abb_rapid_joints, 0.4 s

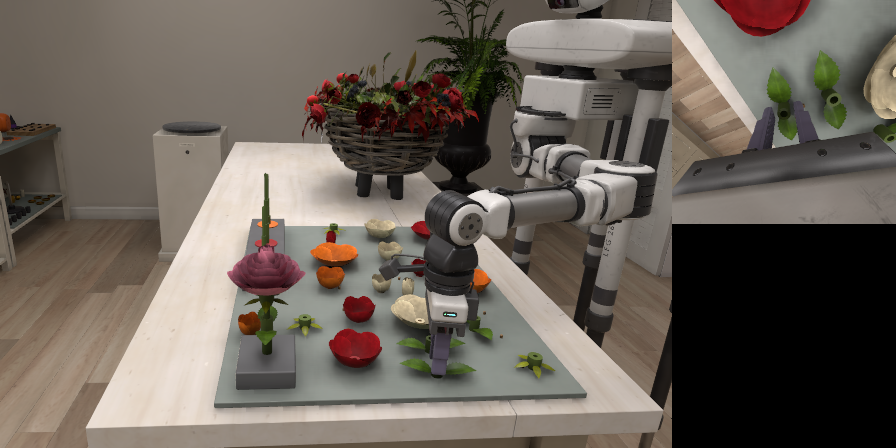R joints -79 93 92 74 -93 -89 29, 698 417 939, 0 0 -100, -39 -92 0, 28. Torso joints 669. Base. Camera 1053 999 1381, -29 -90 -33, -96 29 4
MoveAbsJ [-79.1,92.7,91.7,73.6,-93.0,-88.9,28.5], vmax, fine, tool0;
g_MoveTo 27.8;
Set_torso [669.0];
Set_base [0.0,0.0,0.0];

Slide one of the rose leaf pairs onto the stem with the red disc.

MoveAbsJ [-79.2,92.7,91.7,73.6,-92.9,-88.9,28.8], vmax, fine, tool0;
g_MoveTo 23.8;
